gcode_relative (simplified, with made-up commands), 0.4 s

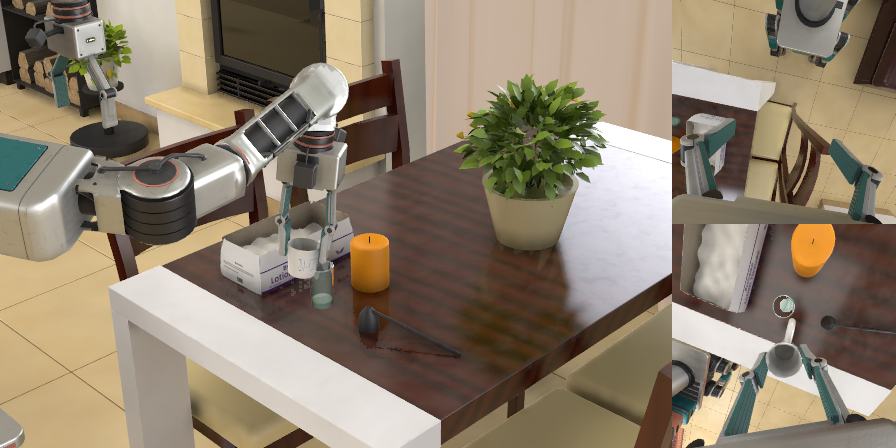R 595 -512 149, -8 9 -99, 54 -83 -12, 53. L 492 -54 287, 0 0 -100, 0 100 0, 144. Camera -460 -1736 967, 61 66 -43, 73 -69 -3

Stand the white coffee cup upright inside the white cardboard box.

T1 G91 G1 X29.4 Y51.5 Z0.4 A0.0 B-3.2 C15.8 S46.5
